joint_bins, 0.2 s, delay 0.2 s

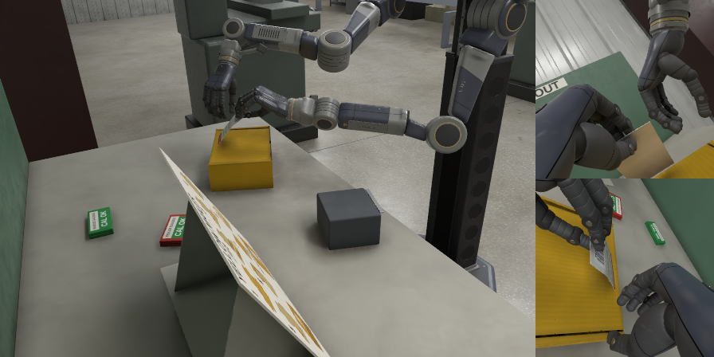R joints -21 72 72 66 -30 -90 -75, 636 -216 941, 0 0 -100, 79 61 0, 33, tips 15 23 124, 21 70 126, 4 71 126, -13 72 121, -27 74 109. L joints 2 30 -43 73 53 2 -33, 626 -116 965, 69 -52 -50, -40 30 -86, 0, tips 15 -40 124, 21 -52 125, 4 -50 125, -12 -49 121, -28 -49 109. Torso joints 575. Base. Camera 1038 1020 1380, -34 -82 -46, -91 42 -6

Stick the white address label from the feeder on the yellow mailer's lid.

128 128 128 128 128 128 128 88 128 128 128 128 128 128 128 128 128 128 128 128 128 128 128 138 124 115 131 127 134 132 0 128 128 128 128 128 128 128 128 128 128 128 128 128 128 128 128 128 128 128
